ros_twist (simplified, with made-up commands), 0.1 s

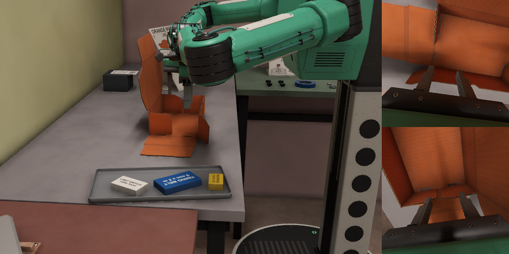R 489 -124 85, 5 1 -100, 99 -12 4, 57. L 457 81 103, 1 0 -100, -11 -99 0, 46. Base. Camera 459 1380 465, -1 -95 -32, -100 1 1

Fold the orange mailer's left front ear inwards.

right_twist: {linear: {x: -0.016, y: 0.002, z: -0.028}, angular: {x: 0.02, y: 0.18, z: -0.05}}
right_gripper: {position: 0.049}
left_twist: {linear: {x: -0.162, y: 0.071, z: -0.001}, angular: {x: 0.00, y: 0.00, z: 0.00}}
left_gripper: {position: 0.028}
cmd_vel: {linear: {x: 0.000, y: 0.000}, angular: {z: 0.00}}
